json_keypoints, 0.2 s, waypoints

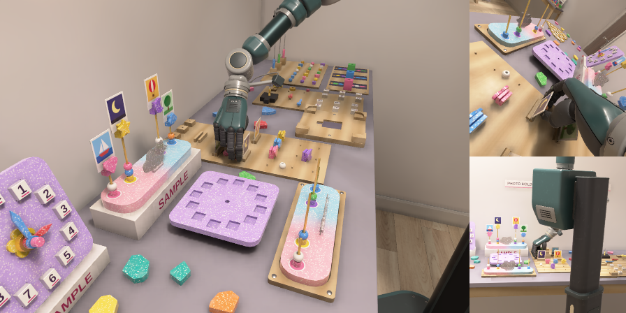R 499 -292 844, 2 6 -100, 40 91 6, 11, tips 15 36 124, 23 65 125, 6 59 126, -10 41 60, -21 40 54. Base. Camera 669 381 1255, -20 -83 -52, -97 23 1
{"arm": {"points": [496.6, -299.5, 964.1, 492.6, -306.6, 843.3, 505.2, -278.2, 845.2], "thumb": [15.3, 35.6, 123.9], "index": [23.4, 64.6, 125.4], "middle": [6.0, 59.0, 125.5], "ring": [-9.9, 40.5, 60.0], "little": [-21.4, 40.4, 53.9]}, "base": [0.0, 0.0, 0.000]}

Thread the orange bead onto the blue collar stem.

{"arm": {"points": [496.1, -299.3, 972.0, 493.6, -303.0, 851.5, 503.1, -281.6, 852.9], "thumb": [16.3, 40.1, 122.9], "index": [23.2, 61.6, 124.4], "middle": [6.0, 55.3, 123.8], "ring": [-9.9, 41.5, 58.1], "little": [-21.0, 40.2, 53.8]}, "base": [-0.1, 0.0, 0.000]}
